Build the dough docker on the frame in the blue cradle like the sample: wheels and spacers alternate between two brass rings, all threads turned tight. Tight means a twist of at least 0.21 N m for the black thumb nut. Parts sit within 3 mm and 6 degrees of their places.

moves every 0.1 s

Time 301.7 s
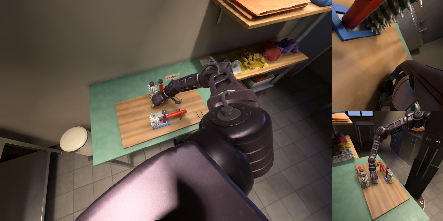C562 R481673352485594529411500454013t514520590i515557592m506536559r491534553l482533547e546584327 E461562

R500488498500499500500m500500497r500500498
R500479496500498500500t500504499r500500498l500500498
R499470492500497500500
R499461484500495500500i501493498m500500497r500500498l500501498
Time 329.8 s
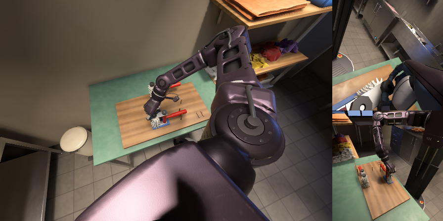C562 R480643316500600500430500429012t514522591i515556592m505538552r492535548l482534543e547559334 E461562

hold
hold
Rt501505498i500494498
Rt499500500i500499500
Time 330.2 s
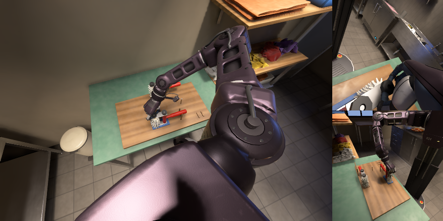C562 R480643316500600500430500429013t514522591i515556592m505538552r492535548l482534543e547559334 E461562

Rt500498500i500502500
Rt499495501i500504500
Rt500494500i500506500m500499502r500500502l500500501
Ri499505499m500499505r500498503l500500503
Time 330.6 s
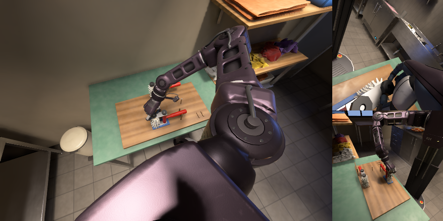C562 R480643316500600500430500429021t513516591i515562592m505537554r492534549l482534544e547559334 E461562

Rt500499499i499502499m500500506r500499505l500499503
Ri499500500m500500505r500500503
R500498499500496500500t500501500m500500505r500500502l501498503
R500494498500490500500r500500502
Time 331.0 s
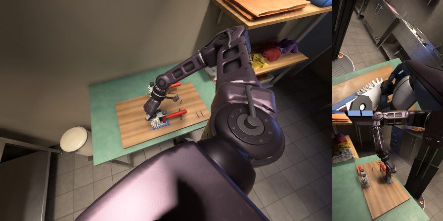C562 R480643316500600500432500427021t513516591i514562592m505537561r492533553l482532547e547559334 E461562

R499492498500477500500l500500501
R499492499501461500500m500500501r500500502l500500501
R499494499500450499500e464501508
R499496498500446499500l500500501e458502507
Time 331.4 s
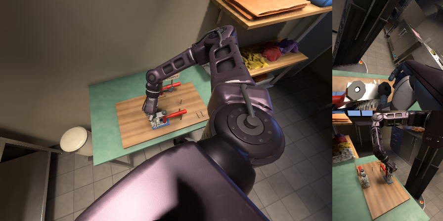C562 R480640316500600500479500402021t513516591i514562592m505537562r492533555l482532549e539560336 E461562

R499498498500445499500e454500506
R500500498500445500500l500501501
R501500499500444500500e452495501
R501499499500444499500e447484498
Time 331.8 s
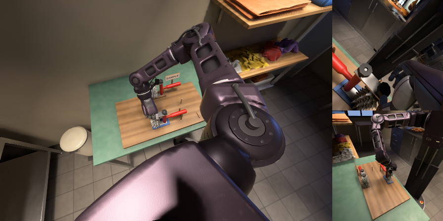C562 R481640315499600500550500414020t513516591i514562592m505537562r492533555l482533550e522559337 E461562

R500501499501444499500e448479496
R500503499501445499500e451480493
R501505499501445499500
R501506500500445500500e464489490
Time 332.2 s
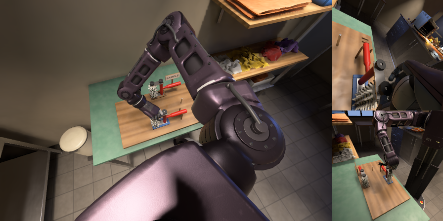C562 R481640315500600500596500472020t513516591i514562592m505537562r492533555l482533550e504551335 E461562

R500506499500456500500e471490491
R500503499500476500500
hold
hold
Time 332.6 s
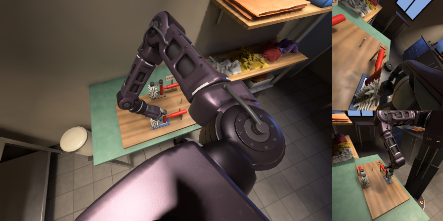C562 R481642316500600500600500502020t513516591i514562592m505537562r492533555l482533550e496550333 E461562

hold
hold
R499500498501501500500t501505500i501495500
R499501498501502500500
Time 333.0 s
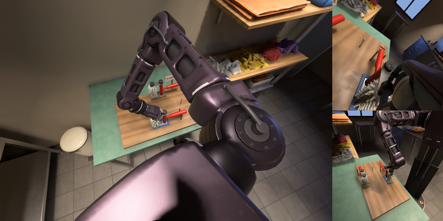C562 R481642316500600500600500502019t514517591i514561592m505537562r492533555l482533550e496550333 E461562

Ri501495500
Rt500498500i501495500
Rt500500499i500498499
R500500499500504500500t500505498i500495497m500500498r500501498l500500498
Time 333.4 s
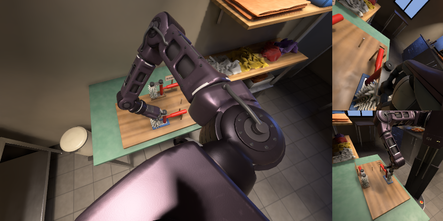C562 R481643316500600500600500500015t514519591i515556592m505537562r492533555l482533550e496551333 E461562

R499500498500522500500t501510497i501492496m500500497r500500497
R499500498500542500500l501500498e520506507
R499500499500555500500t501510497i502490496m500500497r500500498l501501498
R499499499500558500500r500500498
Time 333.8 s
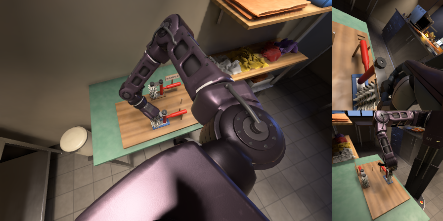C562 R481643315500600500585500447012t514521590i515556591m505537558r492534552l483533547e503553335 E461562

R499499499500557500500m500500497r500500498l500500498
R499500499500558500500i501490496r500500498l500500498
R499500499500558501500m500500497r500500498e555515504
R500500499501559501500
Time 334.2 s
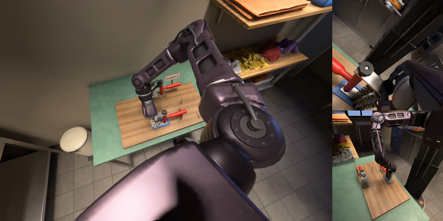C562 R480643315500600500523500403012t514522590i514556591m505537555r492533549l482534545e520557338 E461562

R500500499500557500500m500500498r500501498l500501498
R500500499500558500500
R500500499500558501500
R500500499500555501500m500501499r499501499l500501499e548503489
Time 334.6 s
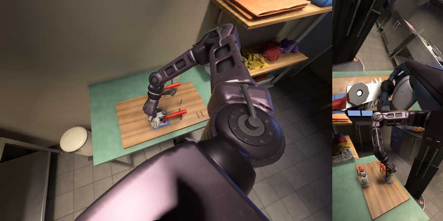C562 R480643316501600501448501415012t514522590i514556591m505537554r492534548l482535543e539559336 E461562

R500499498500537501500
R499499498
hold
hold
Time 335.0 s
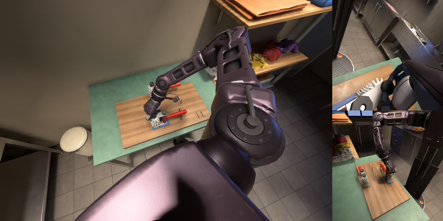C562 R480643316500600500430500429012t514522590i514556591m505538553r491535547l482535543e547559334 E461562

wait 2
Rt501505498i501494498
Rt499500500i500499500
Rt500498500i500502500
Rt499495501i499504500
R500500499t499495500i499504500
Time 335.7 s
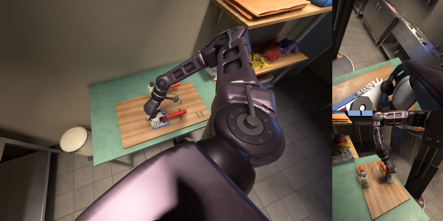C562 R480643316500600500430500429015t514520591i514558592m505538553r491535547l482535543e547559334 E461562

hold
Rt500499499i500502499m500499503r500500501l500499502
Ri500501500m500500505r500499503l500499503
R499498499500497500500t501501500i500501500m500500505r500499506l501498505
